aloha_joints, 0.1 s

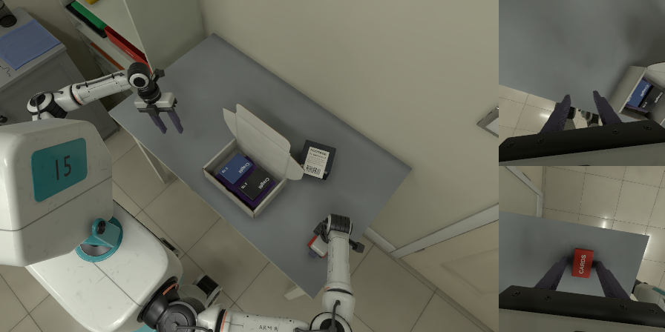R joints 101 62 -122 89 -84 68 -61, 472 -407 818, 0 0 -100, -100 7 0, 71. L joints 75 58 -68 99 94 -91 69, 470 264 926, 0 -24 -97, 50 -84 21, 56. Torso joints 344. Base. Camera 146 -348 1932, 34 26 -90, 61 -79 0
[1.306, 1.014, -1.193, 1.722, 1.641, -1.587, 1.210, 0.44, 1.756, 1.074, -2.128, 1.557, -1.472, 1.185, -1.064, 0.56, 0.344, 0.000, 0.000, 0.000]

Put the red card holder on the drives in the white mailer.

[1.305, 1.014, -1.194, 1.722, 1.641, -1.587, 1.210, 0.44, 1.751, 1.071, -2.131, 1.553, -1.473, 1.175, -1.064, 0.56, 0.345, 0.000, 0.000, 0.000]
